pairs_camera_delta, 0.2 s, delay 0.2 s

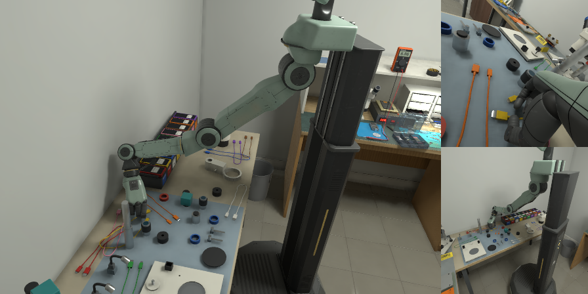R -328 277 1388, -2 85 52, 30 51 -81, 6, tips 22 39 128, 24 74 131, 8 52 90, -13 48 80. Base. Camera 1745, 6 -85 -52

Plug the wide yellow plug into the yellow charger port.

position x=+0 y=+13 z=+7 rotation rx=+0.1 ry=-1.2 rz=-0.4 grip=+1 thumb thumb_x=+0 thumb_y=+0 thumb_z=+1 index index_x=+0 index_y=+0 index_z=+0 middle middle_x=+0 middle_y=+0 middle_z=+0 ring ring_x=+0 ring_y=+0 ring_z=+0
